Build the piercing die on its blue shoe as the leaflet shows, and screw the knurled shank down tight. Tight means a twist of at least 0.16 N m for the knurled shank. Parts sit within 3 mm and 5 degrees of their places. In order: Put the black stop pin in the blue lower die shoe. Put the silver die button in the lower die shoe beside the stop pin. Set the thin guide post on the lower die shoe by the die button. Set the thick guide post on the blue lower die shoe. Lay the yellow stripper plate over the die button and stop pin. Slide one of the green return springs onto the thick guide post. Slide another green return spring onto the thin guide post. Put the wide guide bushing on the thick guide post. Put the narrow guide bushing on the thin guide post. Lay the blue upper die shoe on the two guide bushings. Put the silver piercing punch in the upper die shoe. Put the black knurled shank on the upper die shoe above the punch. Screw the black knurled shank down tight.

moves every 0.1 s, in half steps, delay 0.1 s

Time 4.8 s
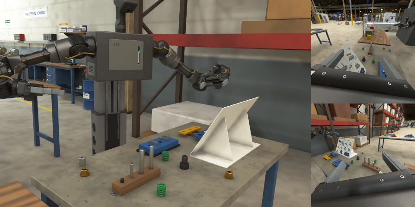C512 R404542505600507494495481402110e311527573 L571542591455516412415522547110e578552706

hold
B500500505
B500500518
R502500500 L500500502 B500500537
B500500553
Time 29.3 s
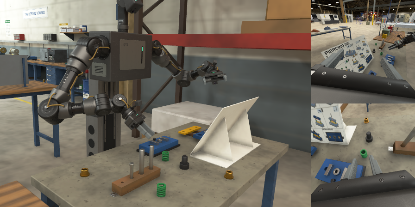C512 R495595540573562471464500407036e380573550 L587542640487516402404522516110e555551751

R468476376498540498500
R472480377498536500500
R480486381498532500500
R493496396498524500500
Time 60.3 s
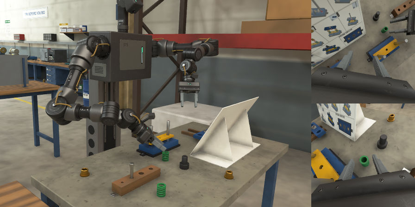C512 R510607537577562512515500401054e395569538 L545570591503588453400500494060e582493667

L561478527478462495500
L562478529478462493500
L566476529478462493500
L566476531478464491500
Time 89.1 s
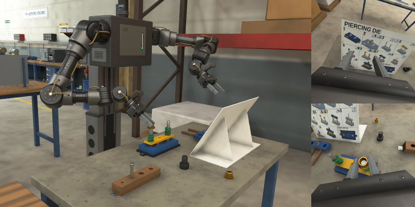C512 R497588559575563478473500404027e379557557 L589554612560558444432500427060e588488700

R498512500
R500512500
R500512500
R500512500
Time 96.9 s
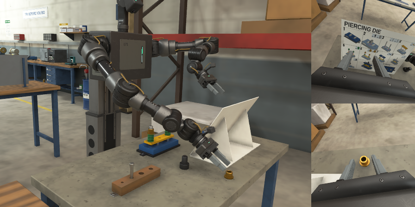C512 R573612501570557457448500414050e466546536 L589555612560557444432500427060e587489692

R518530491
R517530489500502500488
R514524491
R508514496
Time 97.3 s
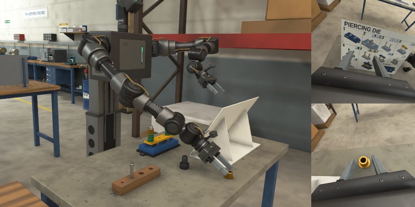C512 R576617499570557457448500415046e473547544 L589555612560558444432500427060e587489692

R502506498
hold
hold
R500500500500500500478
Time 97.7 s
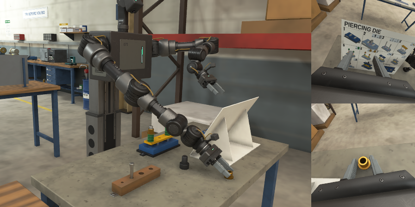C512 R577619499570557457448500415038e477548550 L589555612560557444432500427060e587489692

hold
hold
hold
hold
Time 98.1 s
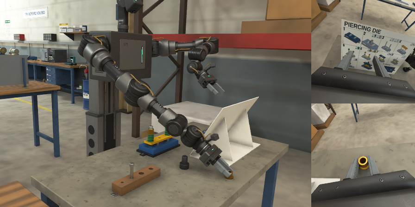C512 R577619499570557457448500415027e477548550 L589555612560557444432500427060e587489692

hold
R498496500
R496480500
R492464502
R472452509500496498500
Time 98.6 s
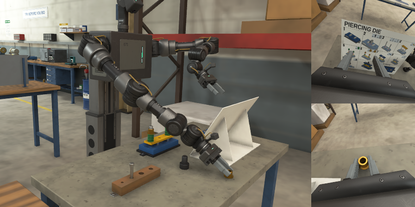C512 R576617499570557457447500415027e476547548 L589555612560558444432500427060e587489692

R453450518500494498500
R429450526500490500500
R412454539500486500500
R398458549500484500500
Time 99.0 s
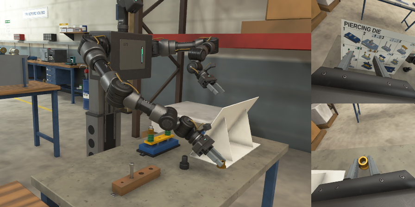C512 R567608503572556459451500413027e460545531 L589555612560558444432500427060e587489692

R395464563500480500500
R402462575500480500500
R406462587500478500500e406474459
R415460595502476500500
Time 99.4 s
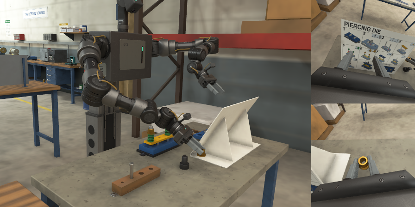C512 R548600515576556468461499408027e437541518 L588554612560557444432500427060e587489692

R423460598502476500500
R427462604500476500500
R431462608500476500500
R436462609500474500500
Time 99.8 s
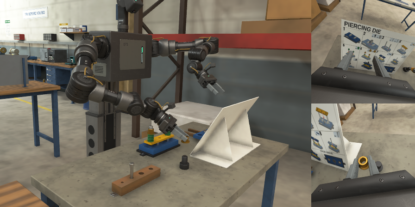C512 R535594531580556478474500404027e424537513 L589555612560557444432500427060e587489692

R442460613500476500500
R450462619500476500500
R458462622500478500500e504506504
R470462626502480500500e524512507
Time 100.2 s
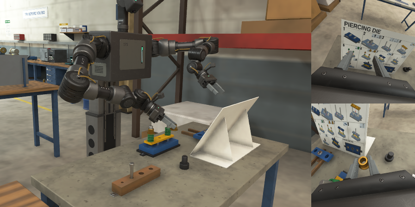C512 R522585554582556492490499400027e417537513 L588554612560557444432500427060e587489692

R483464629502482500500e549522516
R492474621500484500500e557538525
R498490610500488500500e550556537
R500506580500492500500e524568543
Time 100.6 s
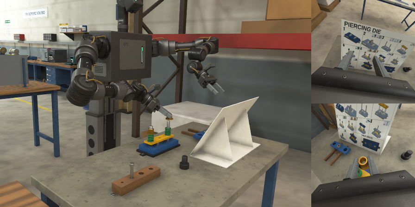C512 R519580577582557501502500400027e424541515 L589555612560557444432500427060e587489692

R500520546e496566542
R499520518e479552529
R498514502e481528517
R500506500e490512507
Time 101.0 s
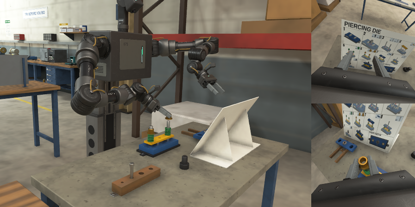C512 R519583586582557503504500400027e426552522 L589554612560557444432500427060e587489692

Re496504502
hold
hold
hold
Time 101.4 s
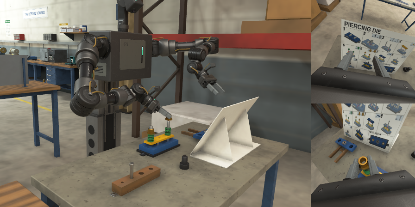C512 R519583585582557503504500400027e425554523 L589555612560558444432500427060e587489692

hold
R498502498
R498506498500500498500
R498510498
R498510500
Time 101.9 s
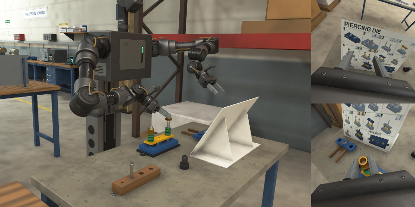C512 R519584585583556503504500400027e424555524 L589555612560558444432500427060e587489692

R498510500
R500510500
R500512500
R500512500
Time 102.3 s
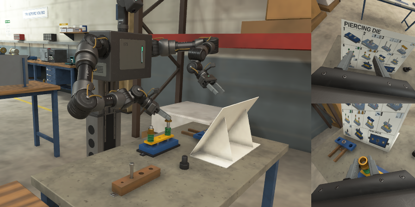C512 R519586585583556503504500400027e421558526 L589554612560557444432500427060e587489692

R500512500
R500512500
R500512500
R500512500
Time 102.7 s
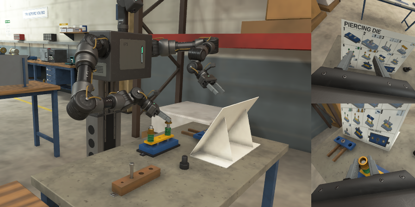C512 R519588585583556503504500400027e420559527 L589554612560557444432500427060e587489692

R500512500
R500512500
R498512500
R500512502
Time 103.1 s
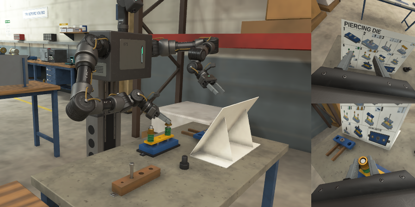C512 R519591585583556503504500400027e419561528 L589555612560557444432500427060e587489692

R500512502
R500512500e502500498
R498514500e500498498
R500512500e498502500
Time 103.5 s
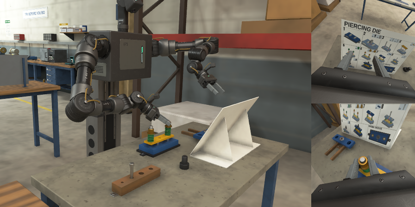C512 R519593585583556503504500400027e418562529 L589555612560557444432500427060e587489692

R500508500e496504502
Re498502500
hold
hold
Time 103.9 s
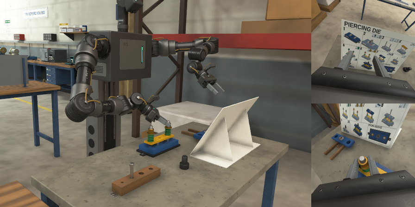C512 R519594585583556503504500400027e418562529 L588554612560557444432500427060e587489692

R500500500500500500500
hold
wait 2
R500500500500500500513
hold
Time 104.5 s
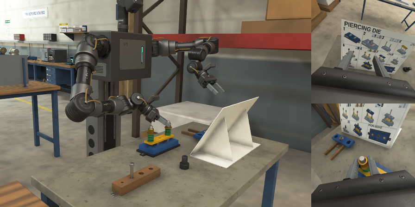C512 R519594585583556503504500400027e418562529 L589555612560557444432500427060e587489692

hold
hold
R496498500 L498504502500502500492
R482490499 L494518508500506500500
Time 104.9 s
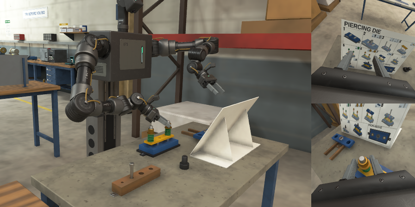C512 R519595585583556503504500400040e418562529 L589555612560557444432500427060e587489692

R466478496 L489538515502512502500
R453468488 L483560521504520504500
R453460472500504502500 L479574527506528506500
R463462442500510502500 L478578531506536506500
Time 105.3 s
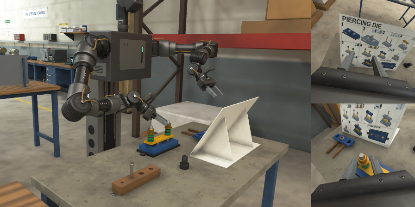C512 R514591584583556503504500400040e413561528 L587561614555559442427500431052e588498701

R479466413500518500500 L477574529504540504500
R494474386500526500500 L477570525504540504500
R503476374500532500500e489420450 L477570523506540504500
R509478367500536502500e500420454 L475570523506542504500
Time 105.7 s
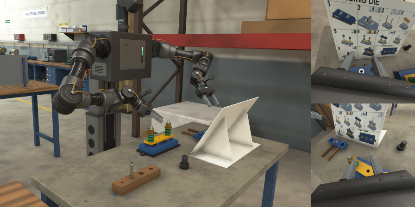C512 R509585570583556495494500400040e406550520 L583576619539564434413501450052e584514723

R511482367500540502500e504428462 L477578525506542504500
R511482369500542502500e506434468 L477586523506540504500
R509482369500542502500e515434471 L477588519508538502500
R509482369500542502500e521436473 L480586509508532502500
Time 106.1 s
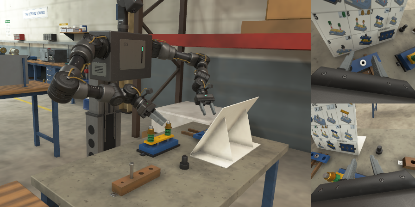C512 R511581545578557475469500405040e406536513 L578590624519568429403500474052e581519731

R507484367500542502500e525442479 L486576501506522502500
R507484369500542500500e529450482 L494558494502512502500
R507484371500538502500e529460488 L497536490500504500500
R508482375500534502500e523470489
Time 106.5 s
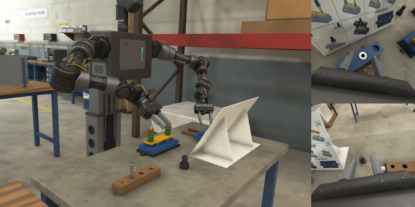C512 R512578521569557455445500416040e410525508 L575604624507571430400500490052e580525728

R508482381500530502500 L500504496
R505488404500522500500
R504492430500514500500 L498502498
R502494462
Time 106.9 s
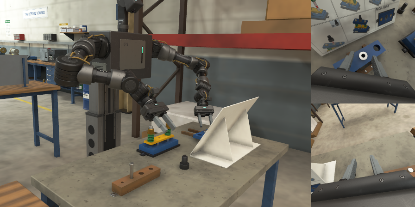C512 R514575501559558443431500428040e414521507 L575606623507571430400500490052e580526727

hold
hold
hold
hold
L500508496
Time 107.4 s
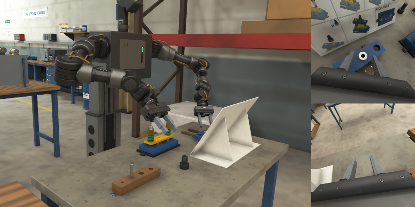C512 R514574494557557441428500430040e414520507 L575607623507571430400500490052e580526727

L497516490
L497522486
L501524484500500500488
L501518486e503508478
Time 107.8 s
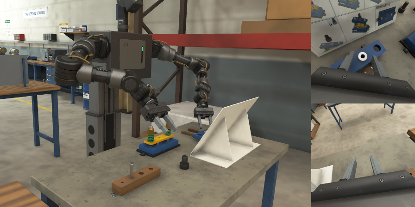C512 R514574494557557441428500430040e414520507 L575609622507571430400500490052e580528725

L501514490
hold
hold
hold
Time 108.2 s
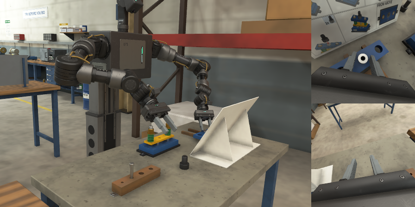C512 R514574494557557441428500430040e414520507 L575612620507571430400500490040e580529722

L500500500500500500478
L500500500
hold
hold
